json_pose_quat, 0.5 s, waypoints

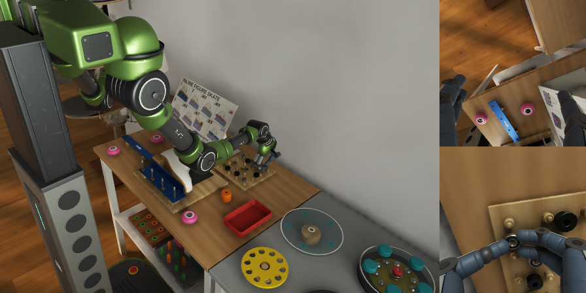R 700 -200 18, 0 0 -100, -99 13 0, 9, tips 0 -13 128, 12 13 130, -12 13 131. L 534 539 223, 0 -1 -100, 82 -57 0, 126, tips 0 75 145, 12 -74 147, -12 -74 147. Base. Camera -333 -908 960, 60 57 -56, 71 -71 3
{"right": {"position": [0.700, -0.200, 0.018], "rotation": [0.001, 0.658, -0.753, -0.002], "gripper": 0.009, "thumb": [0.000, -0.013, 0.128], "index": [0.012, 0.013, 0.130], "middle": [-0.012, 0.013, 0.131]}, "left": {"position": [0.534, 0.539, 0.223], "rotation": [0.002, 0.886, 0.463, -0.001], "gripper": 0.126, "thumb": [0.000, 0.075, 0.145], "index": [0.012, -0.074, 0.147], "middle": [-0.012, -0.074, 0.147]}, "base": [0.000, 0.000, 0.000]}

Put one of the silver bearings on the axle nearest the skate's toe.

{"right": {"position": [0.694, -0.257, 0.074], "rotation": [0.002, 0.416, -0.909, -0.001], "gripper": 0.000, "thumb": [0.000, -0.004, 0.123], "index": [0.012, 0.006, 0.126], "middle": [-0.012, 0.005, 0.127]}}
